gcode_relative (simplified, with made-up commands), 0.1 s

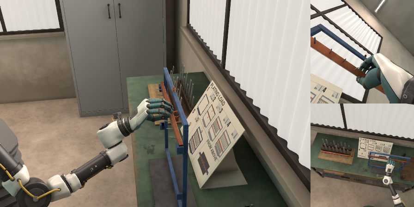R 586 -435 1123, 82 -55 -18, 14 -11 98, 16, tips 16 29 124, 22 60 125, 5 61 125, -12 60 121, -28 59 109. Base. Camera -36 -1129 1681, 55 68 -49, 77 -64 -3

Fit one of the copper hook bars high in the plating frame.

G91 G1 X0.3 Y-0.5 Z-2.3 A0.0 B0.0 C0.0 S1.4
